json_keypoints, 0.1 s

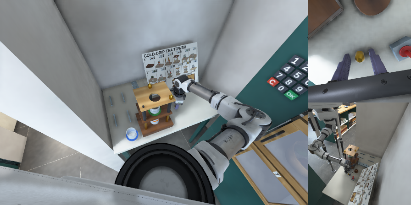R 745 -60 756, 0 0 -100, 98 18 0, 42. Base. Head 9 54. Camera 242 12 1450, 58 10 -81, 16 -99 0
{"arm": {"points": [745.2, -60.1, 875.6, 714.7, -65.6, 755.7, 775.3, -54.7, 755.6]}, "base": [0.0, 0.0, 0.000], "head": [0.163, 0.942]}

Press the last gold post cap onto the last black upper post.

{"arm": {"points": [745.3, -59.9, 875.7, 734.4, -61.8, 755.7, 755.7, -58.0, 755.7]}, "base": [-0.1, 0.0, 0.000]}
